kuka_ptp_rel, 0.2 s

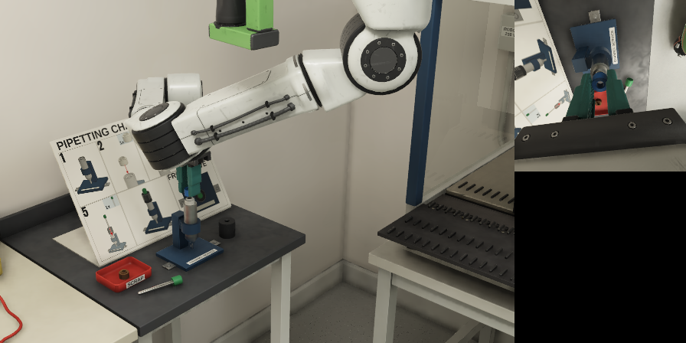R joints -46 65 88 82 -64 -89 -133, 841 4 173, 0 0 -100, -99 -13 0, 21. Torso joints 579. Base. Camera -357 832 840, 70 -60 -40, -65 -76 0

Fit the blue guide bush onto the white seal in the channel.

PTP_REL {A1 0.24, A2 -0.63, A3 0.21, A4 -0.68, A5 0.57, A6 0.58, A7 0.26}
GRIP(15.0)
